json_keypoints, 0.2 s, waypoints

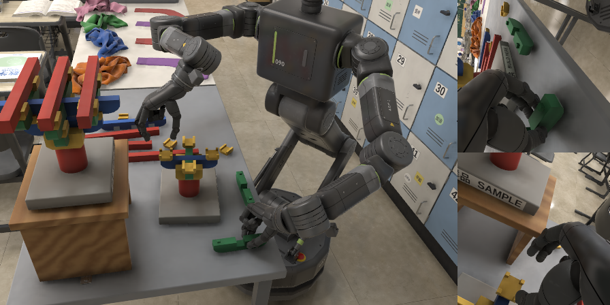R 600 -45 1012, 15 14 -98, 74 -68 1, 48, tips 15 15 124, 24 79 125, 6 78 125, -10 41 63, -22 39 56. L 573 241 827, 39 -32 -87, 63 78 0, 15, tips 15 -31 124, 24 -62 125, 6 -61 125, -10 -40 63, -21 -39 57. Base. Camera 1124 593 1571, -63 -50 -60, -65 76 5
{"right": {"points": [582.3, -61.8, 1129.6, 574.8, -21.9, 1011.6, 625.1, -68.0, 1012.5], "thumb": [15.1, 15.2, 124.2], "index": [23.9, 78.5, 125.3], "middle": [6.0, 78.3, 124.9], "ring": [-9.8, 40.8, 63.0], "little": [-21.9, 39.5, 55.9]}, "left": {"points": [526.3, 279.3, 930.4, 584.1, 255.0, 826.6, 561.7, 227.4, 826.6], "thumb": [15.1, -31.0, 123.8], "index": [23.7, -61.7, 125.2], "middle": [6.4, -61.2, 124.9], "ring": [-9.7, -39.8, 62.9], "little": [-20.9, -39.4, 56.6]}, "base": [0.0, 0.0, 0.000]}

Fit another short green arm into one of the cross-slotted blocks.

{"right": {"points": [590.7, -115.7, 1135.4, 582.6, -74.8, 1017.7, 633.6, -120.7, 1018.3], "thumb": [15.3, 15.2, 124.2], "middle": [5.9, 78.4, 124.8], "ring": [-9.8, 40.8, 64.2], "little": [-21.5, 39.5, 57.8]}, "left": {"points": [526.3, 278.9, 940.0, 579.5, 249.0, 836.2, 566.4, 232.9, 836.2], "thumb": [16.4, -43.8, 120.1], "index": [22.9, -56.2, 123.8], "middle": [6.2, -54.9, 122.7], "ring": [-9.7, -39.8, 59.9], "little": [-21.0, -39.6, 55.2]}, "base": [-0.1, 0.0, 0.001]}
